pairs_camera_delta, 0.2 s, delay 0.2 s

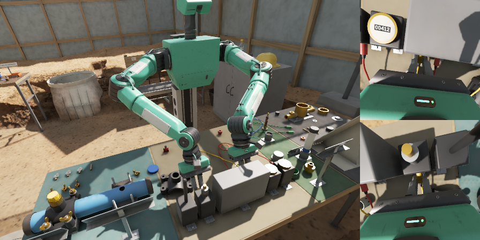R 72 269 686, 19 97 16, -94 23 -26, 13. L 275 220 743, 20 97 17, -94 24 -26, 14. Base. Camera 642, -6 -86 -51

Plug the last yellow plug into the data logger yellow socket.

R: position x=+1 y=+2 z=-1 rotation rx=+1.1 ry=-0.3 rz=+0.4 grip=-13 | L: position x=+0 y=+1 z=-1 rotation rx=+1.5 ry=-0.6 rz=+0.9 grip=-13 | base forward=+1 left=+0 turn_left=+0.0
